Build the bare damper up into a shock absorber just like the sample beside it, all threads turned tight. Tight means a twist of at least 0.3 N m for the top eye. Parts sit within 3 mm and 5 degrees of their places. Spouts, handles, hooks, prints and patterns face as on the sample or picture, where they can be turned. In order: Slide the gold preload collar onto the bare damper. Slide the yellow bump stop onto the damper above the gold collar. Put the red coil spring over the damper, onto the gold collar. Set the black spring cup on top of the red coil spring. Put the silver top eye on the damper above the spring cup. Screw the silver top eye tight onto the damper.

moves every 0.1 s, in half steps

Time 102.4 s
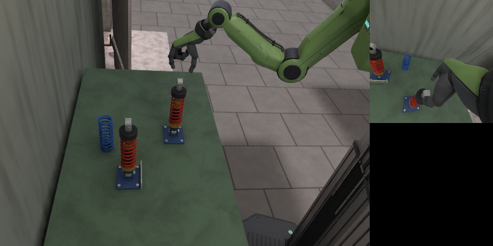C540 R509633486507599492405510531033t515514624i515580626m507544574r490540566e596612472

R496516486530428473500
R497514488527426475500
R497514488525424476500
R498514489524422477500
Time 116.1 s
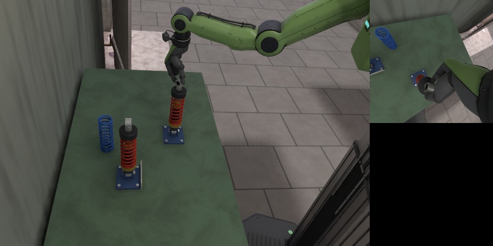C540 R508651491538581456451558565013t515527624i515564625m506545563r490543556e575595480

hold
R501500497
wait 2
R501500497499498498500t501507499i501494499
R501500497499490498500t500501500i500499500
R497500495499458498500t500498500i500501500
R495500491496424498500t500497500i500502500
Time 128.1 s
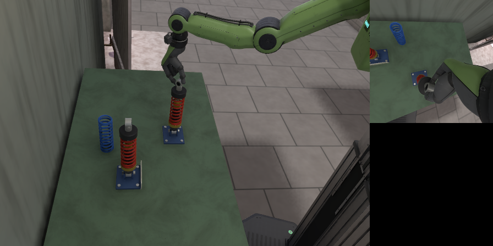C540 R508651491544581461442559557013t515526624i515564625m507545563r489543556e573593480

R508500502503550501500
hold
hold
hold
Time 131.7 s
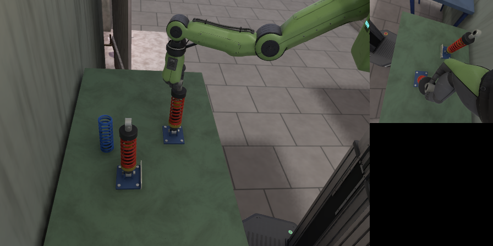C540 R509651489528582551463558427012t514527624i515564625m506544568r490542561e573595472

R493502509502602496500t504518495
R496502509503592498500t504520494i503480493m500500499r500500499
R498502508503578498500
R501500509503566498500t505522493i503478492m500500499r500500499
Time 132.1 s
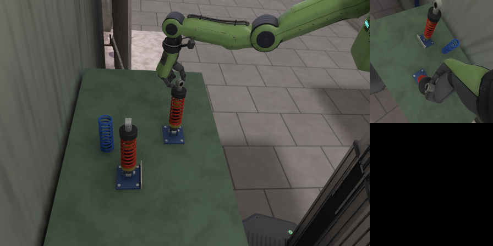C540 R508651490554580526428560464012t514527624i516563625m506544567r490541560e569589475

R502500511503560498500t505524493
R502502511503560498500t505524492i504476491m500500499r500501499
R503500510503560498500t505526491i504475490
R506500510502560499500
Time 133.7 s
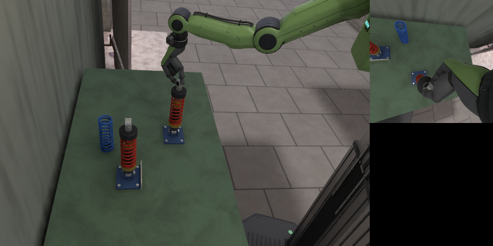C540 R508651492548581467436559550010t523528624i515562625m506545563r490543556e573593480

R507502500502558499500
R509502499500560500500t495532486i506469485
R509502499500560500500
R508502498500558500500
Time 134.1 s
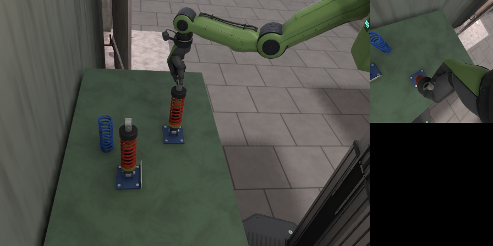C540 R509651492528582450463557574011t521528624i515562625m506545563r490543556e577597481

R508502498500558500500
R510502497500558500500
R509502495501556502500
R508502493499558503500
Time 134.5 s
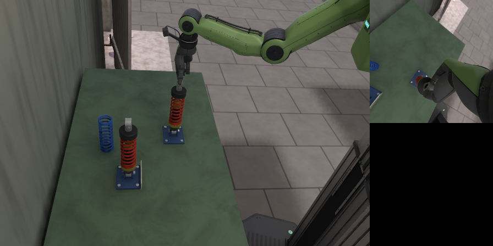C540 R509651492503583444496556583011t519527624i516561625m506545563r490543556e581601480

R508502493498558501500t497533486
R507502491498552501500
R505502492498532501500
hold
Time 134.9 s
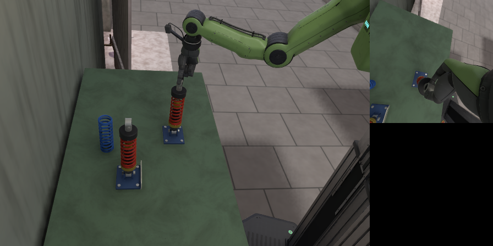C540 R510651492485583446521556580011t516527624i516561625m506545563r490543556e584604479

hold
R505500492498524501500
R508502490498546501500
R507502489497552502500
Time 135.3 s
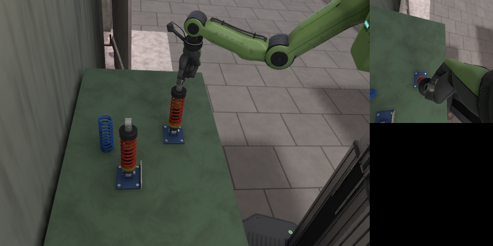C540 R510651492473582450537557574012t514526624i516561625m506545563r490543556e585605479

R507500489497554502500
R506500487497554502500
R506500487498554504500
R505502485498554504500
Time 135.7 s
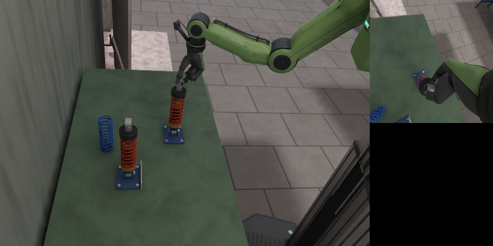C540 R510651491454581464562558553012t512526624i516560624m506545563r490543556e588607477

R504500486497550502500t505535486i505472486
R502500487497532502500
hold
Rt507535486
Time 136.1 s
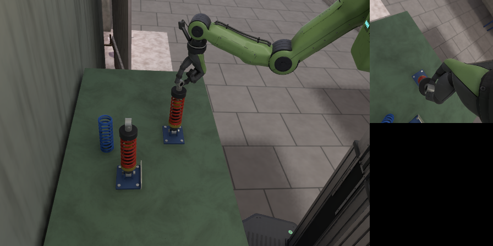C540 R510651491448581473571559539012t512525624i516560624m506545563r490543556e588607475

hold
R498500489498504501500
R498500489497520502500
R499500487498536504500t507536485i505473487
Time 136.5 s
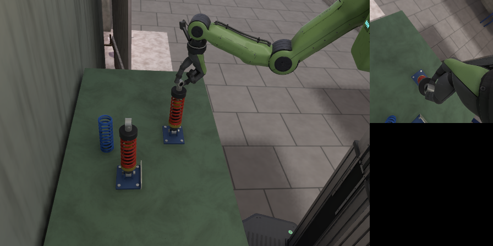C540 R511651491445581478575559531012t513525624i516560624m506545563r490543556e588607475

R499500487498544504500
R496500486498546504500
R496500486498546504500
R496500489498542504500
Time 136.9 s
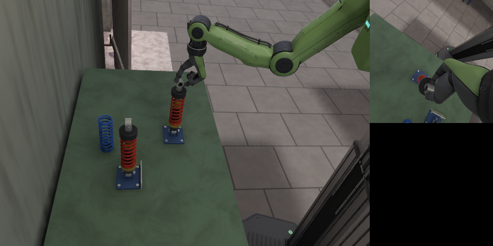C540 R511651491441580494580560507012t513526624i516561624m506545563r490543556e588607473

R494502490498526504500
R495502491499510503500t508537484
hold
hold
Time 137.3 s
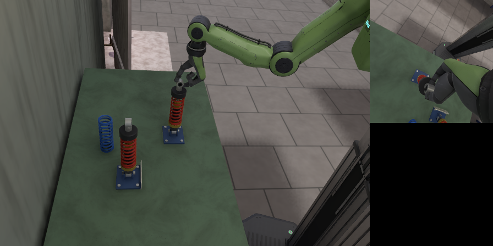C540 R511651490440580501580560497012t513526624i516561624m506545563r490543556e588607472

R494502494499496503500t506528490i503479491
R495502496499488503500t502510498i501493498
R496502498502458503500t499499500i500501500
R495502503504424502500t499498500i500502500
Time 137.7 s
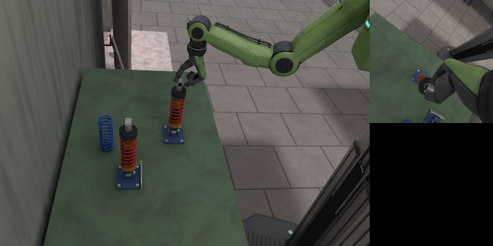C540 R511651490441580489579560514014t515524625i515562625m506545563r490543556e588608473

R494500506504400500500t498497499i500503500
R491500508505386497500t499496499i501504500
R487502510505382497500t500494500i500510501m500498503r500498504
R486500508502382496500t501497501i500511501m500498507r500499505
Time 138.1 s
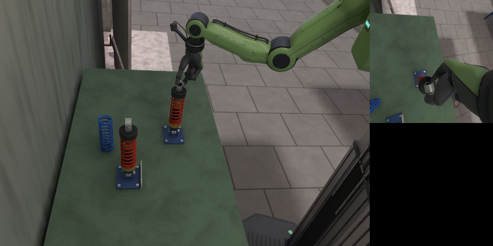C540 R510651490469582452542557570023t513519624i516571625m506544565r490542558e586606477

R487500505501384495500i500509500m500499509r500499505
R489500504500382496500t501501500i499502500r500499506
R488500500499382494500i500498500m500501504r500499505
R489498497497384495500t501501500i500497500r500499504
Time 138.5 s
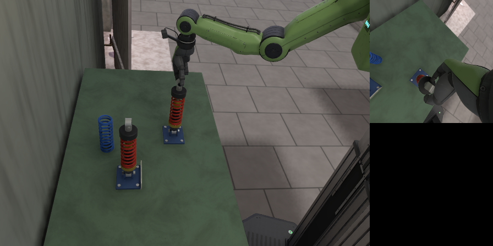C540 R509652491515582445483557580025t514519624i515575625m506543573r490541564e579599480

R487498494496384498500m500500502
R490500492496382498500t501504500i500496500
R494500490495382499500t500505500i500495500
R496500489495384499500t500505500
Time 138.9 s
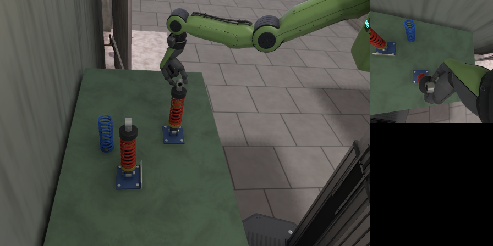C540 R509651490555580475429560537020t515522624i515571625m506543574r490540566e571592480

R497500488496396500500t500504500
R500500488496412500500t500504500i500501500
R501500495498448501500t500504500i500501500
Rt500505500
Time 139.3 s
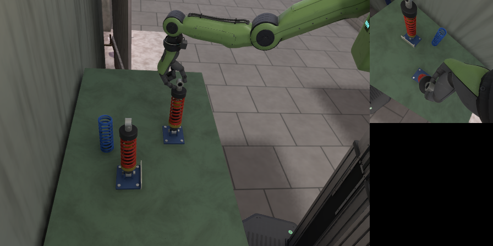C540 R509651490559580510421560487015t515528625i515571626m506543574r490540566e569589477

R502500499t500505500
Rt500506498i500492498m500500499
Rt501519493i502479494m500500497r500500498
R499500498500506500500t503530487i505468488r500500497
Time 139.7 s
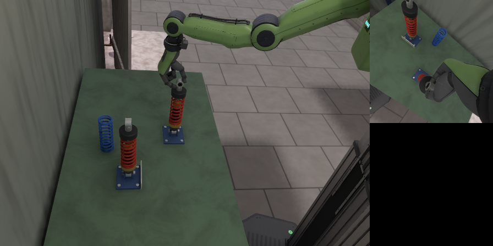C540 R509651490559580510421560487011t515530624i515568625m506543572r490540565e569589477

R499500503502526499500t504533485i506468487m500500497r500500497
R500500507502548499500m500500497r500500497
R501500509502558499500t505534485i504470488m500500497r500500497
R503500512503560498500t507534485m500500497r500500497
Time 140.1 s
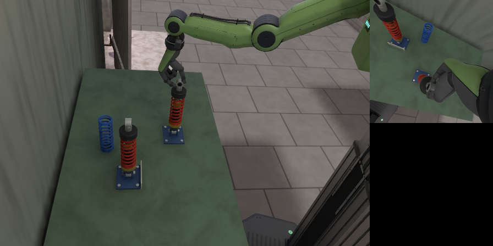C540 R508651490559580490421560516010t511530624i515567625m507544569r490540561e570590478

R505500516503560498500t509534485m500500497r500500497
R506500515503560498500
R507500512502560499500t511534484m500500497r500501498
R509500511502554499500
